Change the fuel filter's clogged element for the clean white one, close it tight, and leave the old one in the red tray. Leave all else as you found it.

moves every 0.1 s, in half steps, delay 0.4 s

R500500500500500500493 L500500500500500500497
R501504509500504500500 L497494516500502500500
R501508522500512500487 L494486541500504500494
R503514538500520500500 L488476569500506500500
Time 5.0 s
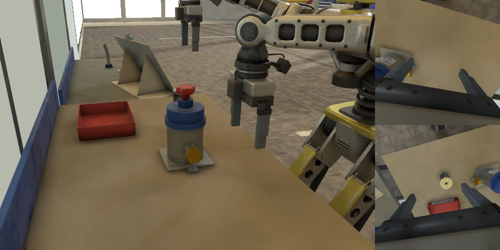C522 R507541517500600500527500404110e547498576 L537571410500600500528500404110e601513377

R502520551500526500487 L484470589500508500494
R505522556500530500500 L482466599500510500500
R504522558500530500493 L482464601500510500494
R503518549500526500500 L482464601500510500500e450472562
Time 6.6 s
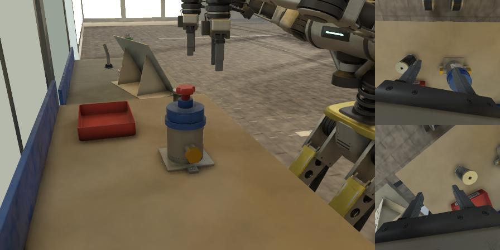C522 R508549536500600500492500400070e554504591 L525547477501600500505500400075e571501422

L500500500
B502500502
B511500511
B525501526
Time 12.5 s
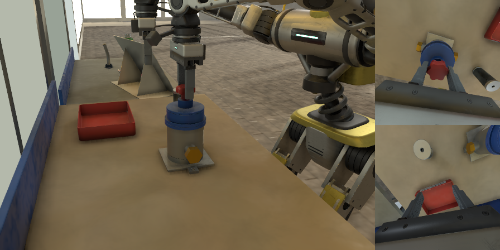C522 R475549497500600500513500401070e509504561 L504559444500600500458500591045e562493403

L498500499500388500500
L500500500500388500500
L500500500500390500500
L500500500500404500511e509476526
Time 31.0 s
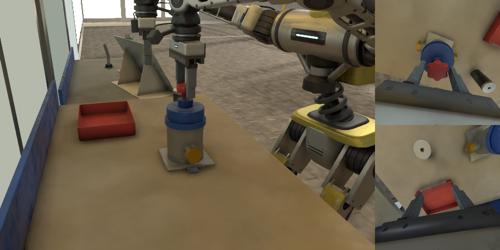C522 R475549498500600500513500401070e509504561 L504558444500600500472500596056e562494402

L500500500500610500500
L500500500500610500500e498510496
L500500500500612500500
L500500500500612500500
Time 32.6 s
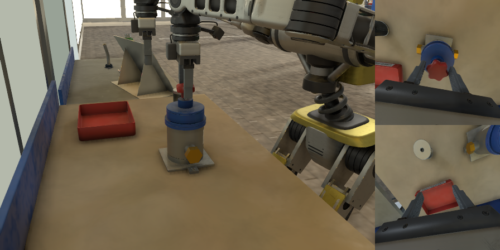C522 R475549497500600500513500401070e509504561 L504558444500600501512501401046e559508398

L500500500500388500500
L500500500500388500500
L500500500500388500500e503482507
L500500500500390500500
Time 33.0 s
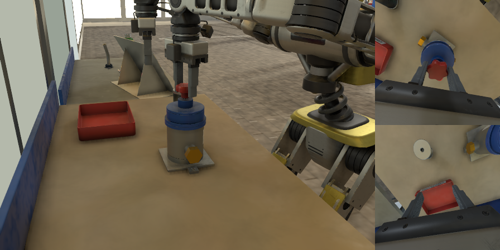C522 R475549497500600500513500401070e509504561 L504558444500600501575500434045e560505398

L500500500500390500500
L500500500501388498500
L500500500501388498500
L500500500501390498500e504480508
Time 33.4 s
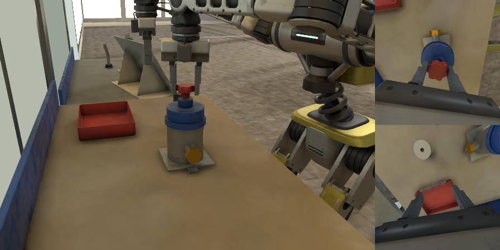C522 R475549497500600500513500401070e509504561 L504558444500600500599500513045e560502399

L500500500501390498500
L500500500501388498500
L500498500501388498500
L500498500502388501500
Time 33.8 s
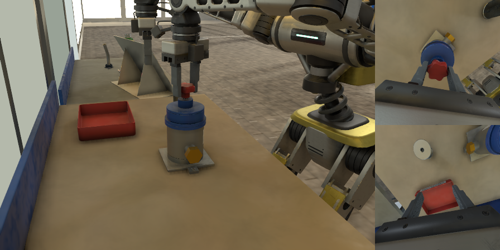C522 R475549498500600500513500401070e509504561 L504558444500600500565500576045e561500400

L500498500502388501500
L500496500503390499500
L500496500502390501500e507474515
L500496500502388501500
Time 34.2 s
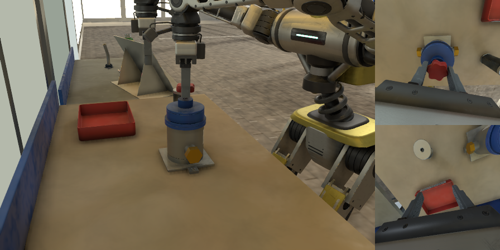C522 R475549498500600500513500401070e509504561 L504557444500600500477500597045e562494402

L500498500500388500500
L500500500501390498500
L499498502500390500500
L500498500500390500500
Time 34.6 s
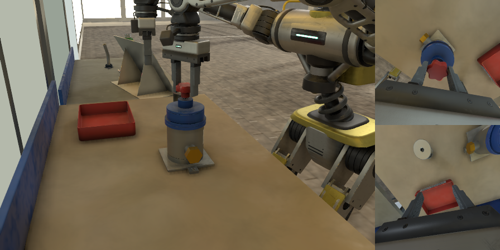C522 R475549497500600500513500401070e509504561 L504557444500600500418500557045e563491404

L500500500500396500500
L500500500500436500500
L500500500500478500500
hold
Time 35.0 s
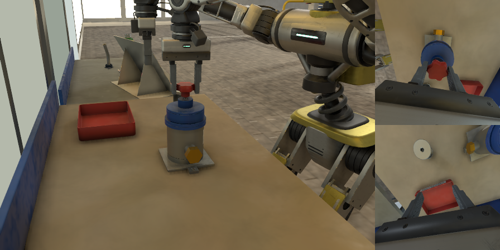C522 R475549497500600500513500401070e509504561 L504557444500600500403500477045e564486408

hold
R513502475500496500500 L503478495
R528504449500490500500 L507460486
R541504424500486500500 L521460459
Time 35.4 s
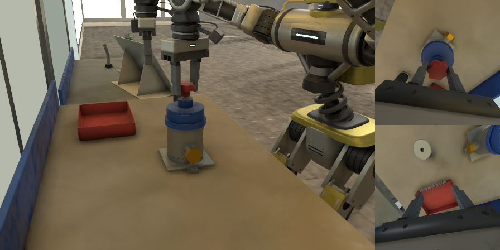C522 R475549498500600500513500401070e509504561 L504557444500600500425500434045e565483411

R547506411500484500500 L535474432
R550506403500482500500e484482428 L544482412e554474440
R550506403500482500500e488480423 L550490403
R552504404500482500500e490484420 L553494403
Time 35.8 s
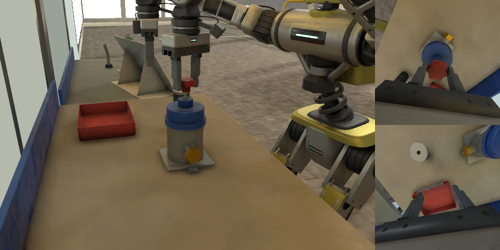C522 R478549492500600500516500401070e507503558 L504552443499600500425500434045e567482410

R552506404500482500500e492492417 L551496402
R552506404498482499500e499492414 L551496402
R547506408498482499500 L551498402
R540504425500486500500 L553500403e564518440
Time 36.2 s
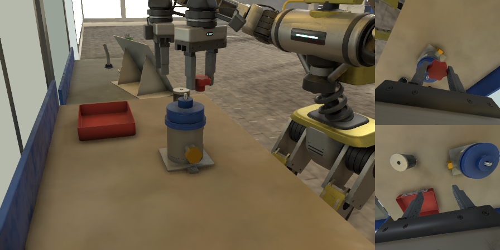C522 R490551469500600500531500405070e503498538 L515548422499600501425500434045e582476393

R530504446500490500500 L551502406e562536431
R515502471497494501500 L539502423e550542442
R504500491 L530502443e535528464
L515500471
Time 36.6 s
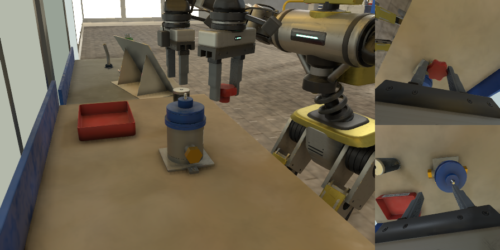C522 R500552451500600500542500409070e503497523 L525548403499600501425500434045e593477383

R499500502 L504498491
hold
hold
R501522503500500500494
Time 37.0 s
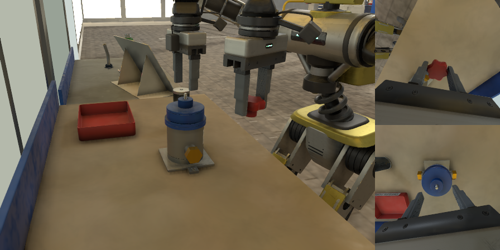C522 R504552444500600499547500412070e504497516 L534548386500600501425500434045e605484371

R501544503500500500488
R499550502
R498542499
R500532500
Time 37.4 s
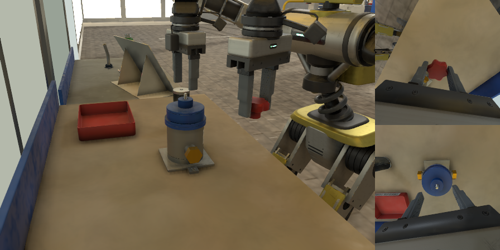C522 R504553444500600499547499412068e504498516 L535548385500600500425500434045e605484371

R500520500
R500510500
hold
hold
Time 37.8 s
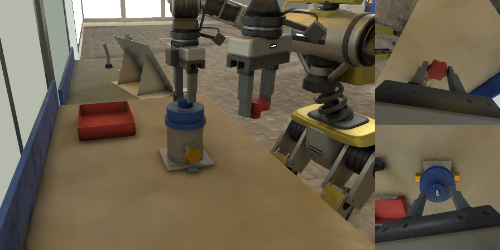C522 R504562444500600499547499411058e502502516 L535548385500600500425500434045e605484371

R500498500500500500460
R500498500500500500460
R500500500500500500460
R500500500500500500490
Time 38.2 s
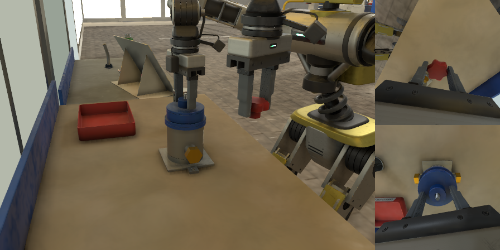C522 R504565444500600499547500412058e502503516 L535548385500600500425500434045e605484371

R500496500500500500490
R500472500500500500490
R500444500
R503422499
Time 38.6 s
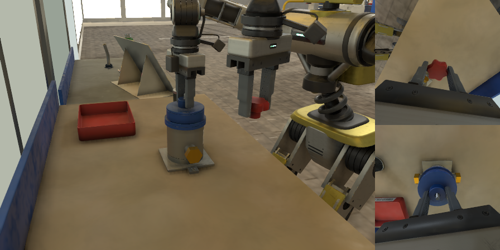C522 R504564444500600499547500412037e502503516 L535548385500600500425500434045e605484371

R510412502
R535420510e519456508
R562436519e520456514
R583462524e515466517
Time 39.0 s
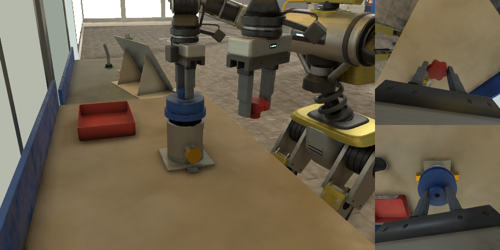C522 R504554444500600499547499412038e503499516 L535548385500600500425500434045e605484371

R593488528e510476514
R591522527e504490508
R583552524e500502500
R565576518e494514491
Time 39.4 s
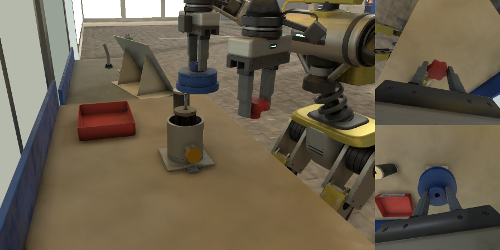C522 R516541447500600499547500412038e507490519 L535548385500600500425500434045e605484371

R547592513e490526483
R532600510e487534476
R523602506e487538474
R514602505e487542474
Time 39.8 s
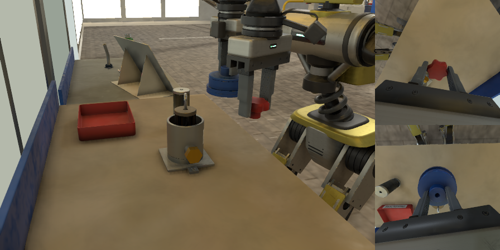C522 R532548452499600499547500412038e508489520 L535548385500600500425500434045e605484371

R508602503e489546470
R504586501
R504566501
R502544501
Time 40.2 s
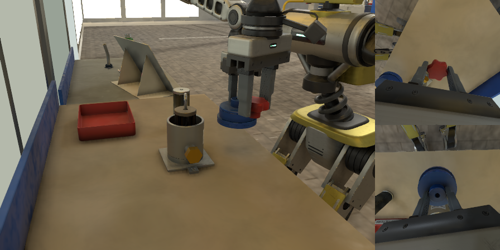C522 R539570454500600500547500412038e505496516 L535548385500600500425500434045e605484371

R500528500500500500525
R500514500
hold
hold
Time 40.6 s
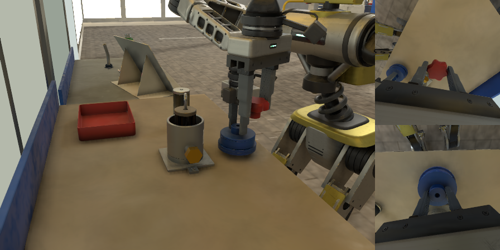C522 R540588454500600500547500412038e503505510 L535548385500600500425500434045e605484371

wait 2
R497476501
R491452499500500500504
R471438492
R450434485500500500504
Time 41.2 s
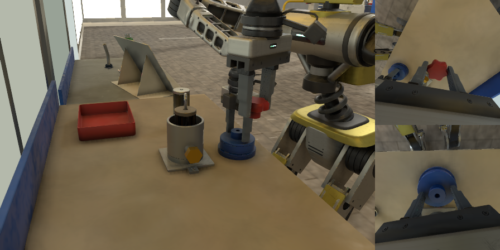C522 R540591454500600499547500412063e502507509 L535548385500600500425500434045e605484371

R433434480
R424438479502500501505e504480519
R419442476e505482511
R419448476500500500503e504490505
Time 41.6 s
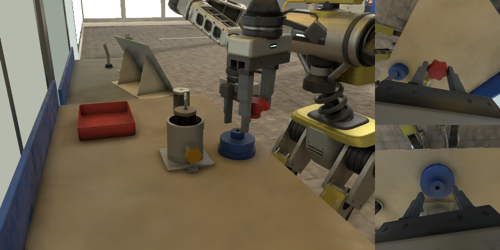C522 R537582454500600499547500412067e503503513 L535548385500600500425500434045e605484371

R421456477e501498498
R424466479e500500493
R445494484
R467520492
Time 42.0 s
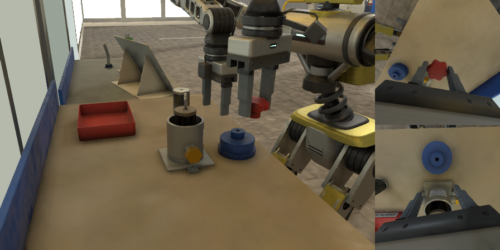C522 R519567448500600500547500412079e503499518 L535548385500600500425500434045e605484371

R483542496
R496552499
R501544498
R500530500
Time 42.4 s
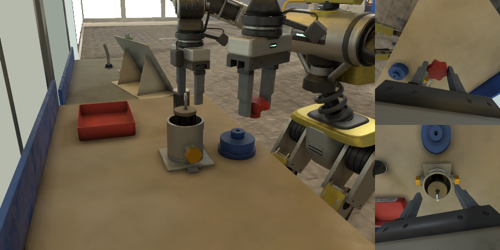C522 R506562444500600500547500412079e503500516 L535548385500600500425500434045e605484371

R500514500
R502504501
hold
R500500500500500500460
